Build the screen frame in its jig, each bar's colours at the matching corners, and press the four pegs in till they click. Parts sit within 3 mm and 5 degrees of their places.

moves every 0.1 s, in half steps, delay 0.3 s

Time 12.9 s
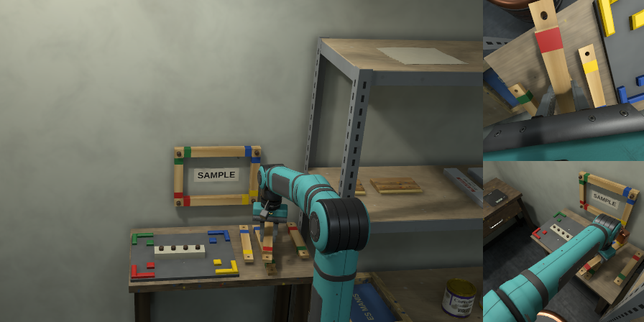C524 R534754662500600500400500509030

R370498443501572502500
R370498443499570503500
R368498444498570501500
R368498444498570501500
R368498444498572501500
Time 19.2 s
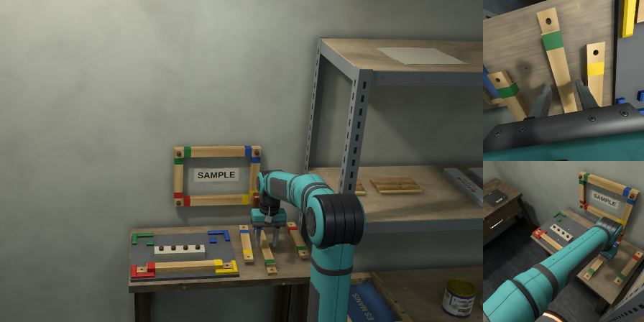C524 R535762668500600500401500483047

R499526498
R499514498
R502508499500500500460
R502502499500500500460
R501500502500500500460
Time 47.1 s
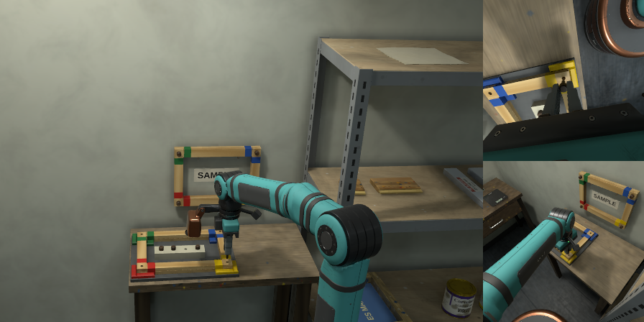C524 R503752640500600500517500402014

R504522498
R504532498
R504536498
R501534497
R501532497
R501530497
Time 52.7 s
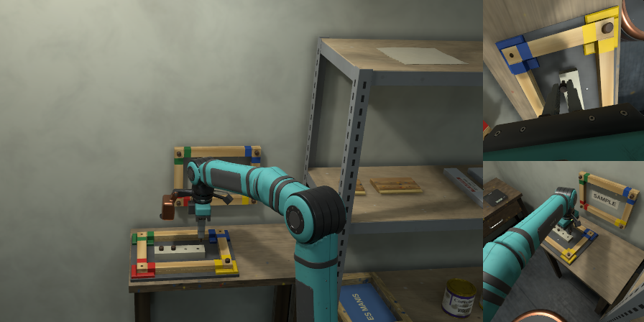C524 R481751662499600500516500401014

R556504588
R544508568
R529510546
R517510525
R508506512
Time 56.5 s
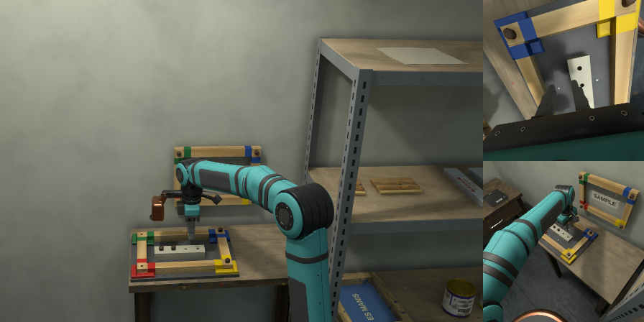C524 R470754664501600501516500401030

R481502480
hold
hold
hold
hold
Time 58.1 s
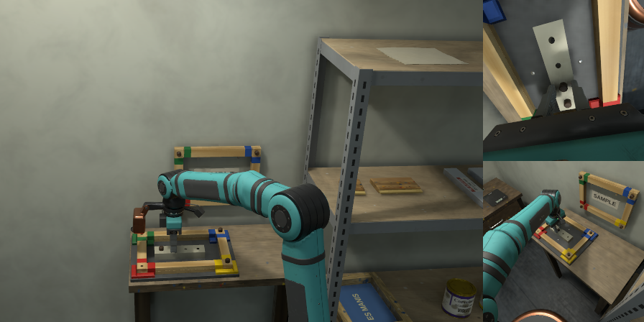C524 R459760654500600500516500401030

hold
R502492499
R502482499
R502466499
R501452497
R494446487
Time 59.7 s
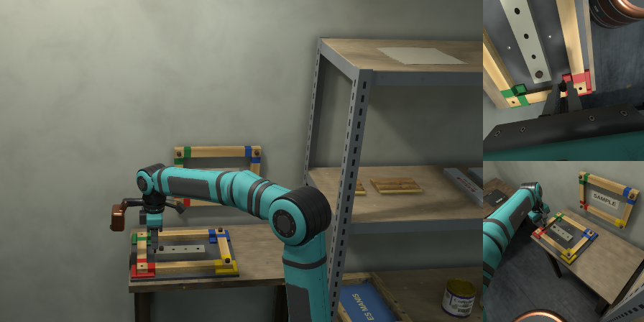C524 R444749637500600500517500401015

hold
hold
hold
hold
R501510497
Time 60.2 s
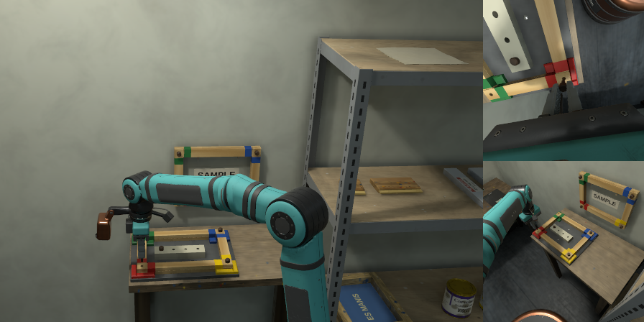C524 R437752628500600500517500401015

R503524496
R503534496
R502536499
R502534499
R502532499
R501530497
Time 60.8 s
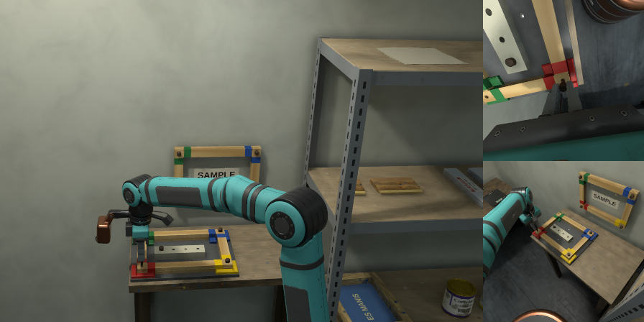C524 R437755628500600500517500401015

R501526497
R501522497
hold
hold
R502508499
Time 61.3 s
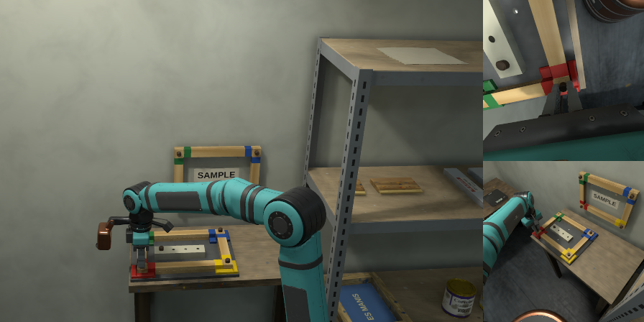C524 R437760628500600500517500401015

R502500499500498500516
R502496499
R501492497
R503476496
R505466502
R518462529
R531466560500502500500
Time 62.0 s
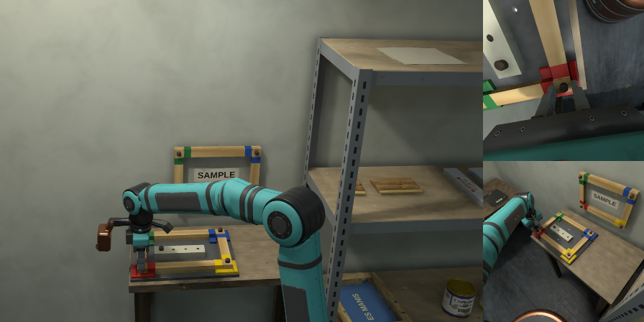C524 R437761628500600500517500402031

R544476587
R551488600
R549496596
R543500584
R532502562
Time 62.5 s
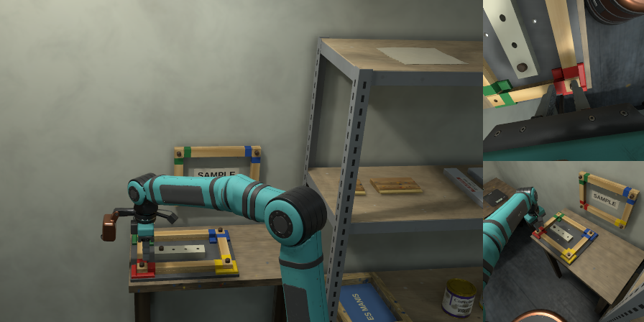C524 R441755635500600500517500401031

R522502541
hold
R506502508
hold
hold
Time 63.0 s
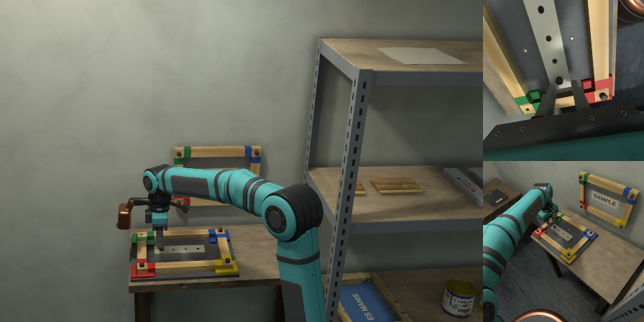C524 R448755651500600500517500401031

R502496499500502500500
hold
hold
hold
R503508496
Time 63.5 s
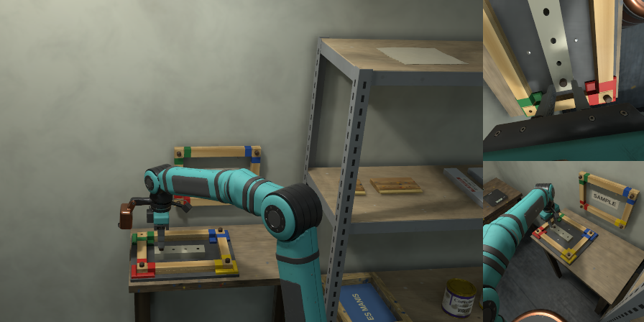C524 R449756652500600500516500401031

R503518496
R503524496
R502522499
R502514499
hold
hold
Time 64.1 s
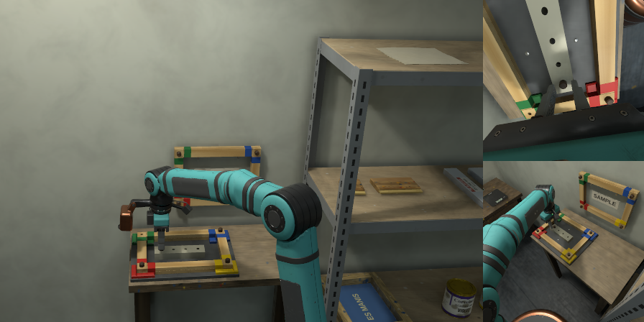C524 R449758652500600500516500401031

R501498497
R501498497500502500470
hold
hold
hold
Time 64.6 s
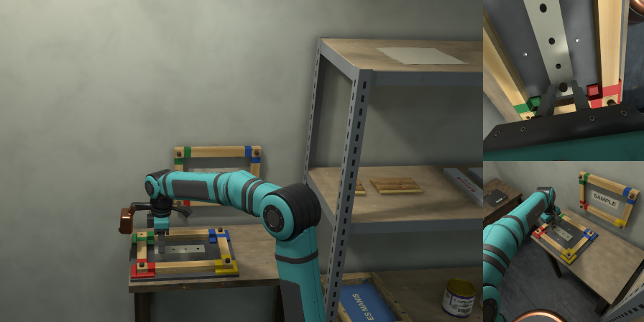C524 R449760652500600500516500401031

R502492499
R502482499
R502466499
R501452497
R491446509
R473448531500498500500
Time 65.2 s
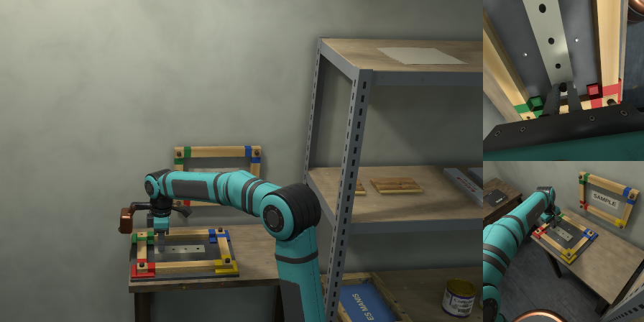C524 R449760652500600499515500401014

R448460558
R427474584
R416488594500498500500
R418498593
R435506576
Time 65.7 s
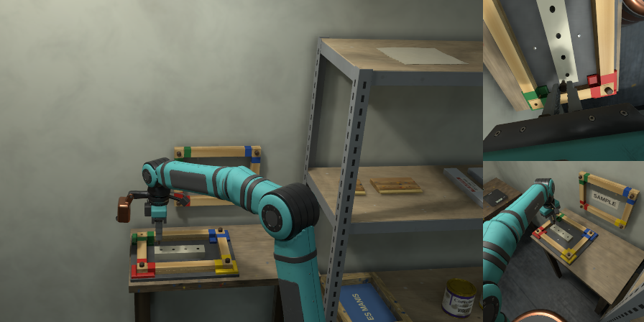C524 R446751656500600500516500401014

R455512553503498501500
R475512530
R488506512
hold
hold
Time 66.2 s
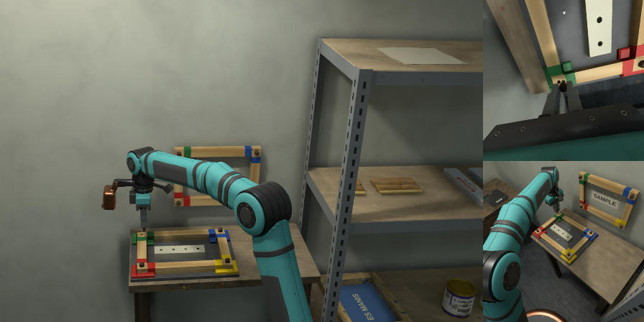C524 R431751673500600499517499401014

hold
R500510500
R500522500
R500532500
R502534499
R503534496
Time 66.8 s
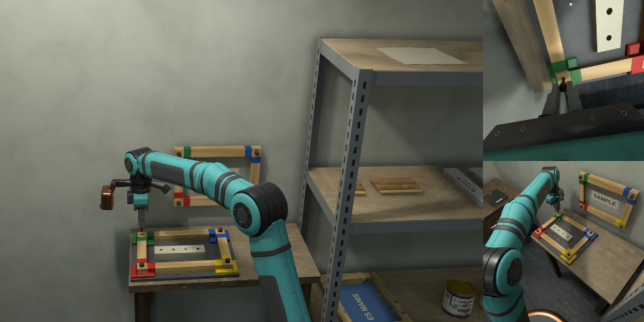C524 R429752675500600500517500401014

R501532497
R501530497
R501526497
hold
R501516497
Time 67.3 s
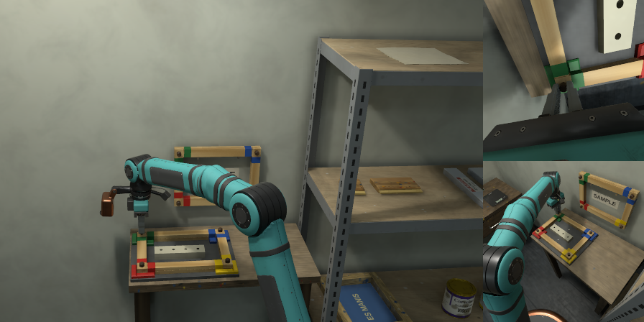C524 R429759675500600500517500401014

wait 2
R501506497
R501500497500500500516
R501496497
R501490497
R503474496
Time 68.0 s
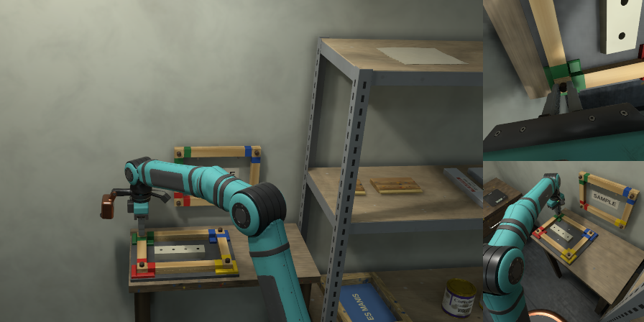C524 R429760675500600500517500402014

R510464493500500500532
R536462478
R568466461500502500500
R596476442
R610486433
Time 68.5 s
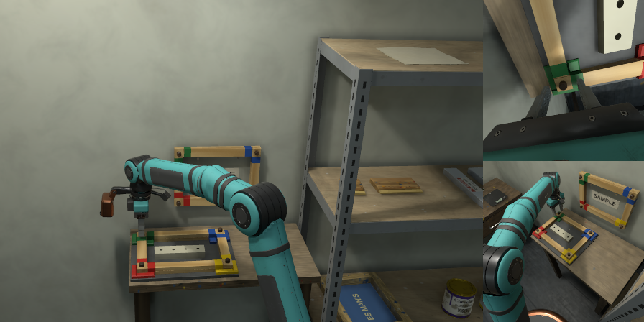C524 R429758674500600500517500402061

R615494431
R615498431500502500500
R605502438
R591504445
R565508460
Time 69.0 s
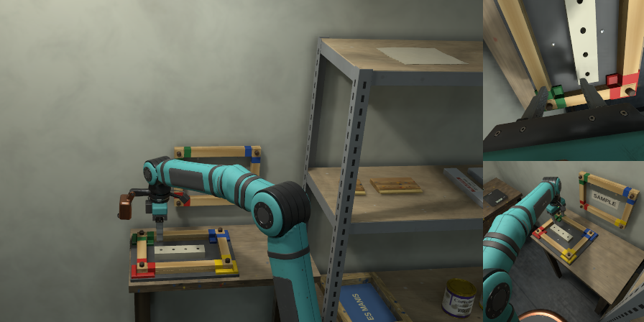C524 R448755664500600500517501401062

R543512475
R524508486
hold
R505500496
hold
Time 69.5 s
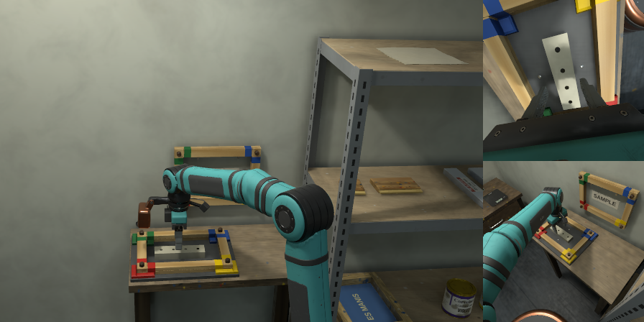C524 R463756655499600500516500401062

hold
hold
R504502498499500507500
R504508498496500515500
R505524497496500520500
R503538496496500520500
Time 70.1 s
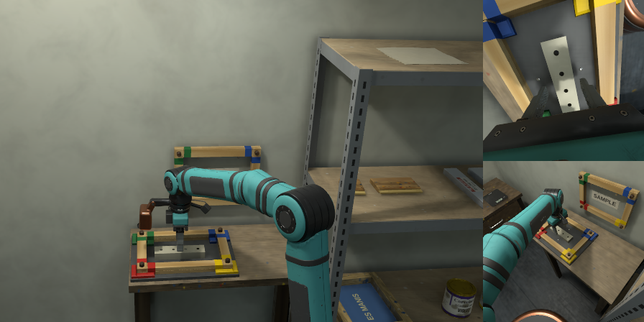C524 R464757655500600500516500401062

R501542497
R499534498
R499520498
R499510498501500502460
R499502498501500502460
